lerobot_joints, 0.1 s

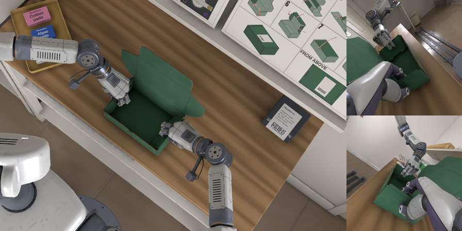R joints 38 48 -56 92 118 -53 -78, 483 -121 915, 2 43 -90, 3 90 43, 15, tips 15 34 122, 23 64 124, 6 64 124, -10 43 57, -22 42 51. L joints 60 45 -81 98 95 -51 -47, 483 101 906, 1 -3 -100, -3 100 -3, 4, tips 15 -36 123, 22 -55 123, 6 -56 123, -10 -44 55, -22 -42 51. Torso joints 776. Base. Camera 64 -319 2385, 31 15 -94, 60 -80 7
{"right_j1.pos": 37.9, "right_j2.pos": 48.3, "right_j3.pos": -55.7, "right_j4.pos": 92.1, "right_j5.pos": 118.4, "right_j6.pos": -53.4, "right_j7.pos": -77.7, "right_grip.pos": 16, "right_thumb_x.pos": 14.8, "right_thumb_y.pos": 33.6, "right_thumb_z.pos": 121.6, "right_index_x.pos": 23.4, "right_index_y.pos": 63.5, "right_index_z.pos": 123.9, "right_middle_x.pos": 5.8, "right_middle_y.pos": 64.1, "right_middle_z.pos": 123.8, "right_ring_x.pos": -9.9, "right_ring_y.pos": 42.8, "right_ring_z.pos": 56.5, "right_little_x.pos": -21.5, "right_little_y.pos": 41.7, "right_little_z.pos": 51.5, "left_j1.pos": 60.0, "left_j2.pos": 45.4, "left_j3.pos": -80.5, "left_j4.pos": 98.3, "left_j5.pos": 95.0, "left_j6.pos": -50.9, "left_j7.pos": -47.4, "left_grip.pos": 4, "left_thumb_x.pos": 15.2, "left_thumb_y.pos": -36.4, "left_thumb_z.pos": 123.2, "left_index_x.pos": 22.4, "left_index_y.pos": -55.3, "left_index_z.pos": 123.2, "left_middle_x.pos": 6.1, "left_middle_y.pos": -55.9, "left_middle_z.pos": 122.6, "left_ring_x.pos": -9.9, "left_ring_y.pos": -43.8, "left_ring_z.pos": 55.0, "left_little_x.pos": -21.7, "left_little_y.pos": -41.6, "left_little_z.pos": 50.8, "t1.pos": 776.0, "forward.pos": 0.0, "left.pos": 0.0, "turn_left.pos": 0.0}

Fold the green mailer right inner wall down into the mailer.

{"right_j1.pos": 36.6, "right_j2.pos": 46.1, "right_j3.pos": -56.1, "right_j4.pos": 89.5, "right_j5.pos": 118.2, "right_j6.pos": -53.2, "right_j7.pos": -79.7, "right_grip.pos": 0, "right_thumb_x.pos": 17.5, "right_thumb_y.pos": 48.4, "right_thumb_z.pos": 117.1, "right_index_x.pos": 22.5, "right_index_y.pos": 57.0, "right_index_z.pos": 121.9, "right_middle_x.pos": 5.3, "right_middle_y.pos": 56.5, "right_middle_z.pos": 120.8, "right_ring_x.pos": -10.0, "right_ring_y.pos": 42.9, "right_ring_z.pos": 56.3, "right_little_x.pos": -21.1, "right_little_y.pos": 41.6, "right_little_z.pos": 51.4, "left_j1.pos": 59.1, "left_j2.pos": 44.9, "left_j3.pos": -80.7, "left_j4.pos": 96.9, "left_j5.pos": 96.1, "left_j6.pos": -50.9, "left_j7.pos": -48.5, "left_grip.pos": 0, "left_thumb_x.pos": 17.5, "left_thumb_y.pos": -56.7, "left_thumb_z.pos": 114.9, "left_index_x.pos": 21.7, "left_index_y.pos": -50.8, "left_index_z.pos": 121.4, "left_middle_x.pos": 5.4, "left_middle_y.pos": -51.3, "left_middle_z.pos": 120.4, "left_ring_x.pos": -10.1, "left_ring_y.pos": -42.8, "left_ring_z.pos": 56.2, "left_little_x.pos": -21.3, "left_little_y.pos": -41.6, "left_little_z.pos": 50.7, "t1.pos": 774.6, "forward.pos": 0.1, "left.pos": 0.0, "turn_left.pos": 0.0}
